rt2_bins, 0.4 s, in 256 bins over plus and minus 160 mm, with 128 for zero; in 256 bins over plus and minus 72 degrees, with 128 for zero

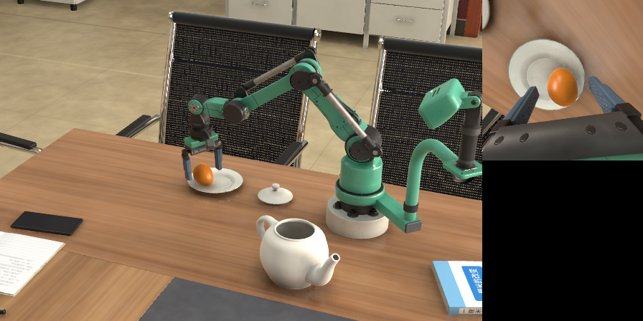R 266 -299 51, -7 -1 -100, 99 16 -7, 76. Camera 896 1375 951, -36 -82 -44, -92 40 1

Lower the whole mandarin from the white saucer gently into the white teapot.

0 128 126 124 127 131 128 10
